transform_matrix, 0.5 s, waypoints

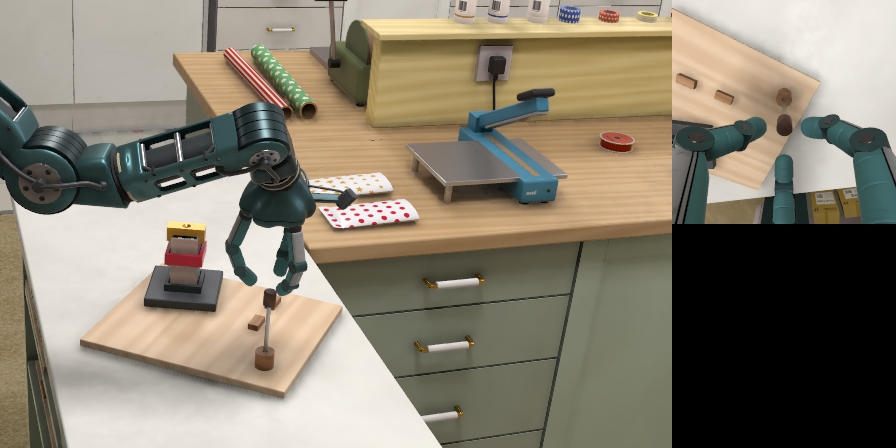R 616 19 161, -1 4 -100, -47 -88 -3, 37, tips 0 -27 152, 23 14 153, -23 13 152. Base. Camera 524 -1317 877, 12 90 -43, 99 -9 9
matrix: 0.884 -0.468 -0.013 0.616 -0.467 -0.883 0.035 0.019 -0.028 -0.025 -0.999 0.161; gripper: 0.037; thumb: 0.000 -0.027 0.152; index: 0.023 0.014 0.153; middle: -0.023 0.013 0.152
base: 0.000 0.000 0.000

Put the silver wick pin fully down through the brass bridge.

matrix: 0.884 -0.467 -0.013 0.617 -0.467 -0.884 0.035 0.020 -0.028 -0.025 -0.999 0.132; gripper: 0.038; thumb: 0.000 -0.027 0.153; index: 0.024 0.013 0.153; middle: -0.023 0.013 0.153
